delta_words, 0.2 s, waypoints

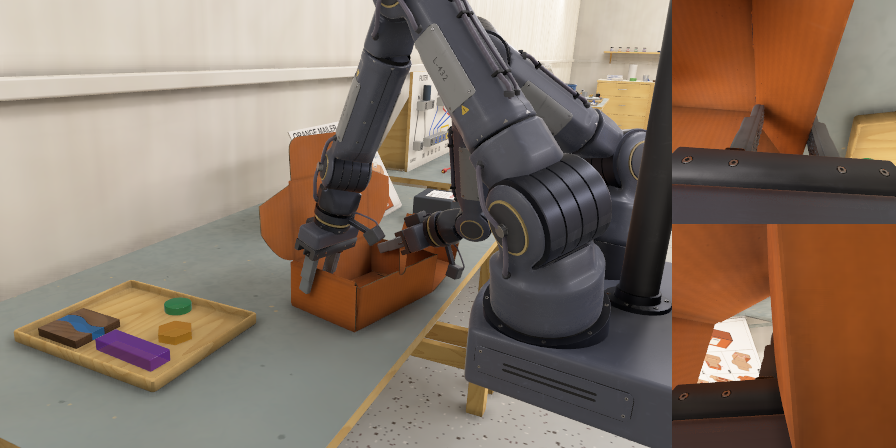R 114 394 1144, -69 46 56, -64 0 -77, 2. L -27 405 971, -21 96 17, -66 -1 -75, 42. Base. Camera 462, 1 29 96, 100 -2 0

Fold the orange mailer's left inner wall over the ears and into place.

R down 6 tipaway 1 tipleft 1 close 2 L left 1 tipaway 0 close 1 B500500500
